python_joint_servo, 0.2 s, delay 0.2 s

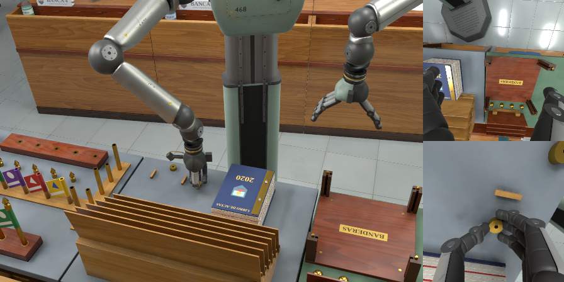R joints 69 44 -125 108 -43 -29 -29, 343 -235 18, 2 1 -100, -99 10 -1, 18, tips 0 -15 142, 23 13 144, 0 22 147, -23 13 144. L joints 108 49 -115 124 -73 5 51, 427 224 303, -2 -4 -100, 38 92 -4, 126, tips 0 93 134, 23 -90 136, 0 -91 136, -23 -91 136. Torso joints 890. Base. Camera 1560 -166 1165, -78 -1 -62, 4 100 -6
right.servo_j([1.199, 0.775, -2.177, 1.877, -0.757, -0.500, -0.499])
right.gripper.move(0.018)
right.move_thumb(0.000, -0.015, 0.142)
right.move_index(0.023, 0.013, 0.144)
right.move_middle(0.000, 0.022, 0.147)
right.move_ring(-0.023, 0.013, 0.144)
left.servo_j([1.882, 0.861, -2.005, 2.170, -1.270, 0.086, 0.884])
left.gripper.move(0.126)
left.move_thumb(0.000, 0.093, 0.134)
left.move_index(0.023, -0.090, 0.136)
left.move_middle(0.000, -0.091, 0.136)
left.move_ring(-0.023, -0.091, 0.136)
torso.move(0.890)
base.move(0.000, 0.000, 0.000)

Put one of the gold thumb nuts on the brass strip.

right.servo_j([1.241, 0.806, -2.163, 1.946, -0.815, -0.503, -0.460])
right.gripper.move(0.003)
right.move_thumb(0.000, 0.000, 0.137)
right.move_index(0.023, 0.005, 0.142)
right.move_middle(0.000, 0.001, 0.140)
right.move_ring(-0.023, 0.006, 0.142)
left.move_middle(0.000, -0.090, 0.136)
left.move_ring(-0.023, -0.090, 0.136)
